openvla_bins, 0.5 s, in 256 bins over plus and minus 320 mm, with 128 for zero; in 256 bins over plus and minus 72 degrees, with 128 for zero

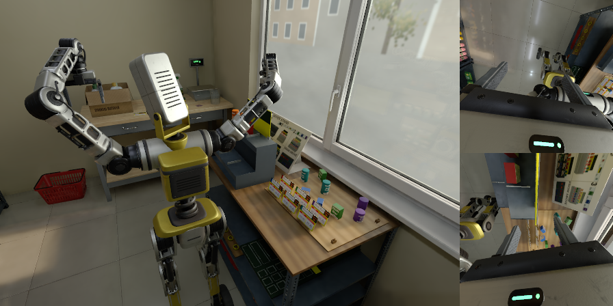R 221 -302 1363, 4 90 44, 79 -30 53, 68. L -593 -212 1007, 0 88 48, 91 -20 37, 110. Base. Camera 874, 0 -88 -48

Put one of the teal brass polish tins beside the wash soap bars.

165 167 130 124 111 114 158 128 128 128 128 128 128 255 128 128 128
